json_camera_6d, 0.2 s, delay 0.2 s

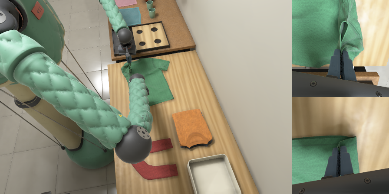R -34 32 1232, 6 55 83, -90 38 -19, 4. L -111 -245 1336, 7 55 83, -100 -2 10, 4. Base. Camera 1073, -6 -55 -83
{"right": {"position": [-0.034, 0.032, 1.232], "rotation": [0.422, 0.739, -0.524, -0.904, 0.382, -0.190], "gripper": 0.004}, "left": {"position": [-0.111, -0.245, 1.336], "rotation": [-0.073, 0.832, -0.550, -0.995, -0.025, 0.095], "gripper": 0.004}, "base": [0.000, 0.000, 0.000]}

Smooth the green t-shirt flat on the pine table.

{"right": {"position": [-0.027, 0.037, 1.233], "rotation": [0.362, 0.765, -0.532, -0.930, 0.335, -0.150], "gripper": 0.004}, "left": {"position": [-0.072, -0.235, 1.369], "rotation": [-0.113, 0.830, -0.547, -0.991, -0.058, 0.117], "gripper": 0.004}, "base": [0.000, 0.000, 0.000]}
